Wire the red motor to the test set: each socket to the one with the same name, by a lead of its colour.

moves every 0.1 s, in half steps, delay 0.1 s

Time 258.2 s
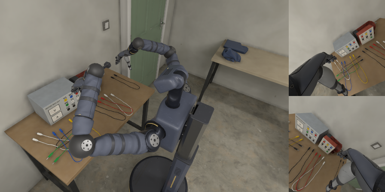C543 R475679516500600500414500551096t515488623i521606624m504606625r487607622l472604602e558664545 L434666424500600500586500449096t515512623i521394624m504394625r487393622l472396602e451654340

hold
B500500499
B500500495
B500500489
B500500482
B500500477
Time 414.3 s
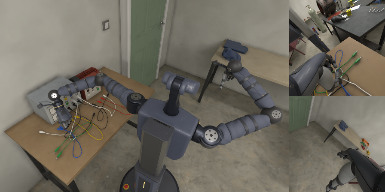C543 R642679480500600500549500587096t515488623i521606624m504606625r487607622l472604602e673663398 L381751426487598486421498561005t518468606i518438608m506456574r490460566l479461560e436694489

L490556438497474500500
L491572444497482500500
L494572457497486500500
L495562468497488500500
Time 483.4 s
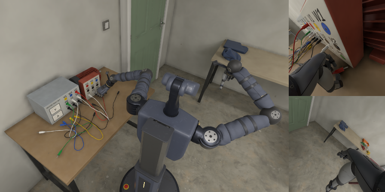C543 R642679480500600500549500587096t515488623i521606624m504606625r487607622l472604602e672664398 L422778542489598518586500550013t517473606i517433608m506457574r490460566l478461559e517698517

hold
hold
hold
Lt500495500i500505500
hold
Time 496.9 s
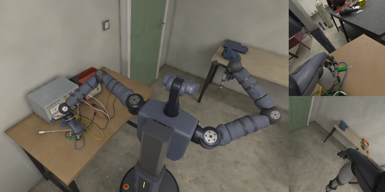C543 R642679480500600500549500587096t515488623i521606624m504606625r487607622l472604602e672664398 L406763422488599489420497560000t515461605i520447607m506456563r490459557l479459552e447686499

L556492571506536499500t505479486i504520485l500499499
L555494572506536499500r500498499
L553496571506536499500e593462541
L552496573504536501500e599458533
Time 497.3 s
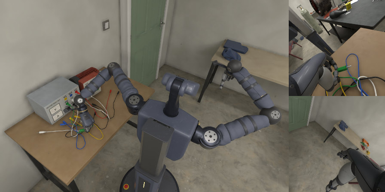C543 R642679480500600500549500587096t515488623i521606624m504606625r487607622l472604602e672664398 L417762436486599495436494577000t515461605i519448607m506455563r490458556l478458551e462681508

L552496573504536501500
L554496574504536498500
L552496573506536499500
L552496573506536499500e600466503
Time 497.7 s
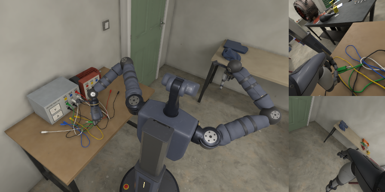C543 R642679480500600500549500587096t515488623i521606624m504606625r487607622l472604602e672664398 L428761452485599503459491591000t515461605i519448607m506455563r490457556l478458551e483673514

L551494574506536499500e599464495
L544490579506536499500t506480488i504518487e598470489
L535486582506536499500t505484491i503515490m500499499e591478486
L514488591506534499500t504488494i502511493m500499498r499499499e571488488
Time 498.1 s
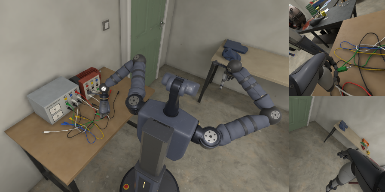C543 R642679480500600500549500587096t515488623i521606624m504606625r487607622l472604602e672664398 L440759470487599511488487598000t515461606i519448608m506455563r490457556l478458551e510666513

L494496600506532499500t504489495i502510494m500500499e546500494
L485500606504530501500t504492496i501508495m500501501r499500500e527506496
L483500607504530501500t504495498i501505497m500501503r500501502l501501501e517506498
L485500606506530499500m500501504r500502503l501501503e512510502
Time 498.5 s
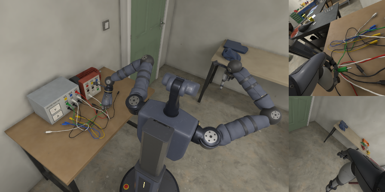C543 R642679480500600500549500587096t515488623i521606624m504606625r487607622l472604602e672664398 L439758492490598517512484598000t515462606i522448608m506455562r489457556l478458550e517666512

L486500604506530499500m500501504r500501504l501501503e505512504
L485502606504532501500m500501504r500501503l500501503e496512505
L484506603504530501500e492514507
L486520594504526501500t502493497e487522510
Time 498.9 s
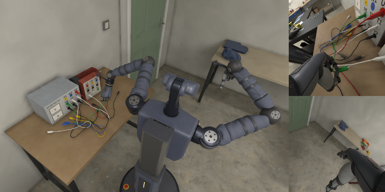C543 R642679480500600500549500587096t515488623i521606624m504606625r487607622l472604602e672664398 L437758512494598521531482593000t516463607i520448608m506456567r490458560l478460554e518669513

L488532582506522499500i501506496e483530512
L490538567504516501500t503492496i501507496e483532512
L492538548503510500500e484530510
L496530530503506500500t503491495i500508495m500499499e489522507
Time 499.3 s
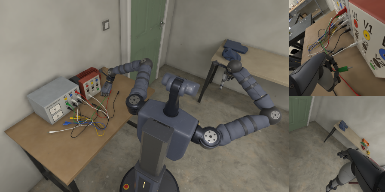C543 R642679480500600500549500587096t515488623i521606624m504606625r487607622l472604602e672664398 L434765532498597524547480586000t516463607i520448608m506457568r490459560l478460555e514677516

L497520516t503490495m500499498r500499499l501499499e495514503
L499510507t503490494i501509494m500499498r500499498l501499498e499508502
Lt503489494i502510494m500500498e500502500
L500500500m500500498r500499498l500499498
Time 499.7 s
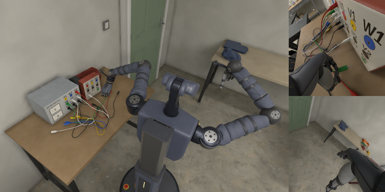C543 R642679480500600500549500587096t515488623i521606624m504606625r487607622l472604602e672664398 L434769535499597525548479585000t516463607i519448608m506455566r490458559l479459553e513679516

Lt503488493i502511493m500500498r500499498
hold
hold
L500498500498500499500m500499499r500500499l500500499
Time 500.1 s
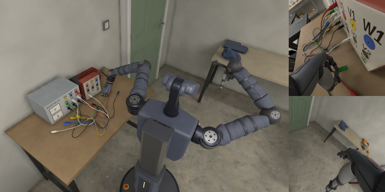C543 R642679480500600500549500587096t515488623i521606624m504606625r487607622l472604602e672664398 L434769535499597525548479585000t516463607i519448608m507456564r490457557l478458552e513679516

L500498500497498497500
L498500499494496495500
L500500497492494494500
L501500498495494493500
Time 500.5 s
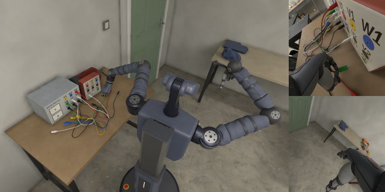C543 R642679480500600500549500587096t515488623i521606624m504606625r487607622l472604602e672664398 L434769535501598522546480587000t515463607i519448608m507455563r490457556l478458551e511680517

L500498500495494493500
L500498500497496495500
L500500500498498496500
hold
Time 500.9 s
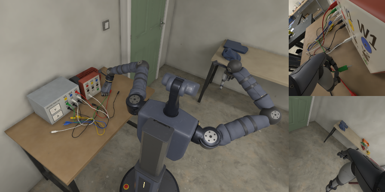C543 R642679480500600500549500587096t515488623i521606624m504606625r487607622l472604602e672664398 L434769534504598519542481589000t515463607i519448608m507455563r490457556l478458551e508680517

hold
hold
L492500507
L482500513
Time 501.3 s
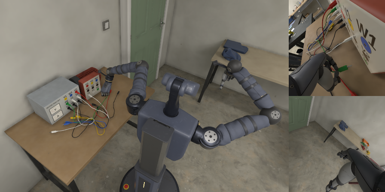C543 R642679480500600500549500587096t515488623i521606624m504606625r487607622l472604602e672664398 L433769535505598519542481589000t515463607i519448608m507455563r490457556l478458551e508681517

L474500520e472508503
L470502522e466510504
L472500522e469512503
L476500517e475514503
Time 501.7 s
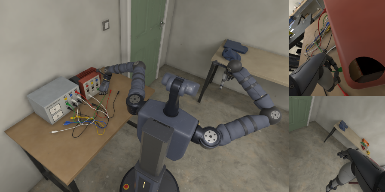C543 R642679480500600500549500587096t515488623i521606624m504606625r487607622l472604602e672664398 L428769539504598519542481589000t515463607i519448608m507455563r490457556l478458551e503682518

L484500513e484508500
L490500510e490504500
L493500505e490500500
hold
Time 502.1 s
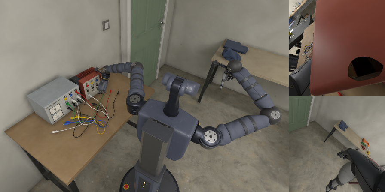C543 R642679480500600500549500587096t515488623i521606624m504606625r487607622l472604602e672664398 L425769541504598519542481589000t515463607i519448608m507455563r490457556l478458551e499684518

hold
hold
hold
L497498503
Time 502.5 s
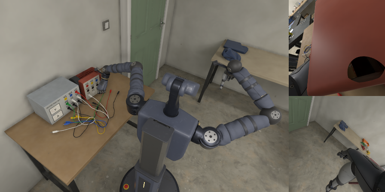C543 R642679480500600500549500587096t515488623i521606624m504606625r487607622l472604602e672664398 L425769541504598519542481589000t515463607i519448608m507455563r490457556l478458551e498684518

L493496505t504485491i503513491m500500499
L488496508t504483490i503515490
L487498510t505481487i504517487
L486500512500498500500t505478485i504519485
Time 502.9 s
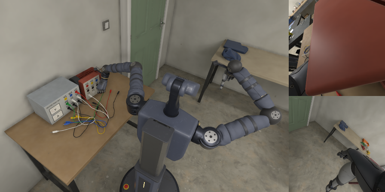C543 R643679480500600500549500587096t515488623i521606624m504606625r487607622l472604602e672664398 L424768542505598519542481589000t515462607i519448608m507455563r490457556l478458551e497685518

L486500514502496501500t506476482i505522482
L483500517500496503500t507474480i506524480
L483500517t508472477i507526476
L486500514500498500500
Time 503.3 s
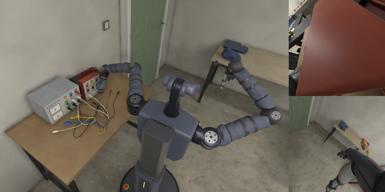C543 R643679480500600500549500587096t515488623i521606624m504606625r487607622l472604602e672664398 L422768543504598518539482590000t514461607i519447609m507455562r490457556l478458551e495686518

hold
Lt508475480i506525479
L490498510502502501500t508478482i506524481m500501501
Lt507480485i505521484m500501502r500500501l501500501
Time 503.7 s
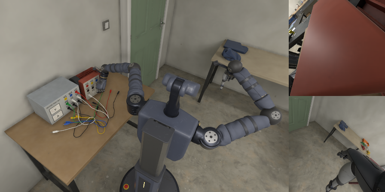C543 R643679480500600500549500587096t515488623i521606624m504606625r487607622l472604602e672664398 L422768544504598518538482591000t513460607i519446609m507455562r490457556l478458551e494687518

Lt506483487i504519486
Lt506485489i504517488m500500502r500501502
L493500505502504501500t506488491i503514490m500500502l500500501
L498500496502508501500t505497497i501504496m500501505r500502503l500501501
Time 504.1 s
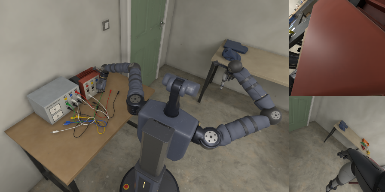C543 R643679480500600500549500587096t515488623i521606624m504606625r487607622l472604602e672664398 L422768544504598519539481590000t513461607i519447609m507456565r490458558l478458552e494687518

L499500494500508500500t504505499i499494499r500501507l500501504
Lt503507500i499491500m500502505r500501506l501502507
Lt503507500i499490500m500501504
Lt501504500i499495500r500500502l501501503
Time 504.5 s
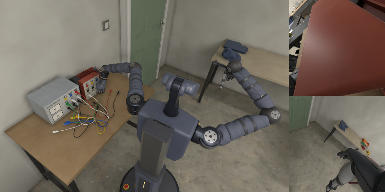C543 R642679480500600500549500587096t515488623i521606624m504606625r487607622l472604602e672664398 L422768543504598519542481589004t517467607i518439608m507458571r490460564l479461559e496686518

Li500499500m500499503l500500501
Lr500500501
L501496498i500501500
L505484494t500499500
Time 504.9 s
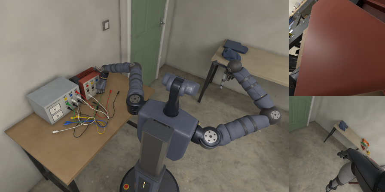C543 R642679480500600500549500587096t515488623i521606624m504606625r487607622l472604602e672664398 L422768543504598519542481589007t518469606i518437608m507457574r490460566l479461559e496686518

L514468488499498502500e517472498
L525456479499494504500
L528442471498492506500
L517422470497492507500e542456490
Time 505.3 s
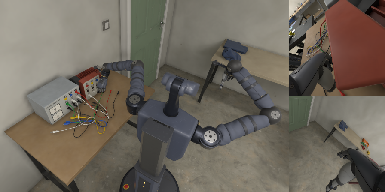C543 R642679480500600500549500587096t515488623i521606624m504606625r487607622l472604602e672664398 L425761539502598518540482590006t518468606i518438608m507457574r490460566l479461560e500681518

L499408469497492507500e527456488
L480408461498492506500e519474492
L467420448498492506500e508478493
L457448432497490507500e494480495
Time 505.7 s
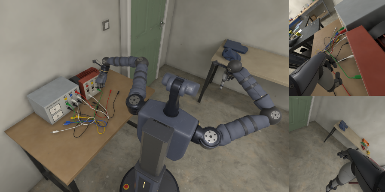C543 R642679480500600500549500587096t515488623i521606624m504606625r487607622l472604602e672664398 L424742532496598517535486592006t518468606i518438608m507457574r490460566l479461560e507673516

L451474417497490507500e484488497
L446492411497490507500e476498501
L445498409498490509500e470498502
L443500408497490510500e463500501
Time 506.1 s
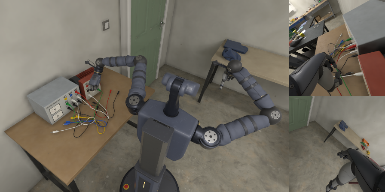C543 R642679480500600500549500587096t515488623i521606624m504606625r487607622l472604602e672664398 L411737512488598514528490595006t518468606i518438608m507457574r490460566l479461560e502669515

L445500409495490509500e459502500
L445500409495488509500e454504499
L445500409497488510500e450504498
L445500409498490509500e446506497
